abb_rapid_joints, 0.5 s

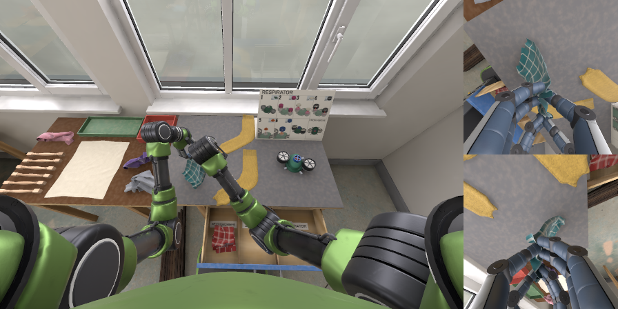R joints -44 16 109 -29 -89 -123, 491 126 953, 11 25 -96, -96 28 -4, 0, tips 0 -9 145, 12 3 146, -12 3 147. L joints 5 9 121 27 -95 159, 518 192 954, -4 -13 -99, 87 -49 3, 0, tips 0 10 144, 12 -2 146, -12 -2 146. Torso joints 609. Base. Head 0 57. Camera 103 1 1601, 54 0 -84, 0 -100 0
T_ROB_R: MoveAbsJ [-44.5,16.2,108.9,-29.0,-89.4,-123.3], vmax, fine, tool0;
T_ROB_R: g_MoveTo 0.0;
T_ROB_R: Set_thumb [0.0,-8.5,144.5];
T_ROB_R: Set_index [11.5,3.3,145.6];
T_ROB_R: Set_middle [-11.5,3.5,146.7];
T_ROB_L: MoveAbsJ [4.9,8.7,120.7,27.0,-94.8,159.4], vmax, fine, tool0;
T_ROB_L: g_MoveTo 0.0;
T_ROB_L: Set_thumb [0.0,10.0,144.3];
T_ROB_L: Set_index [11.5,-2.3,145.7];
T_ROB_L: Set_middle [-11.5,-2.1,145.9];
Set_torso [608.6];
Set_base [0.0,0.0,0.0];
Set_head [0.1,57.2];

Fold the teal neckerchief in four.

T_ROB_R: MoveAbsJ [-45.2,18.0,111.5,-24.9,-89.9,-130.4], vmax, fine, tool0;
T_ROB_R: Set_thumb [0.0,2.8,139.4];
T_ROB_R: Set_index [11.5,-4.2,142.3];
T_ROB_R: Set_middle [-11.5,-6.0,142.0];
T_ROB_L: MoveAbsJ [7.8,7.6,128.0,25.5,-97.4,166.3], vmax, fine, tool0;
T_ROB_L: Set_thumb [0.0,-14.0,130.5];
T_ROB_L: Set_index [11.5,15.9,135.4];
T_ROB_L: Set_middle [-11.5,16.2,135.0];
Set_base [-0.1,-0.1,0.0];
